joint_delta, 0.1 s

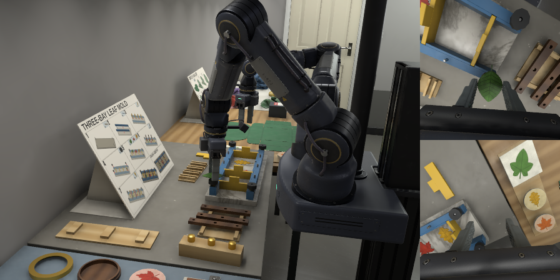R joints -82 -50 -89 113 -73 81 39, 322 -443 132, 0 -1 -100, -41 -91 1, 57. L joints -18 45 16 113 -44 43 -92, 370 17 89, 0 1 -100, -34 94 0, 45. Torso joints 589. Base. Camera 187 1147 570, 16 -94 -31, -98 -18 3

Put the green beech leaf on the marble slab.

L434542539490486513485499 B500500500
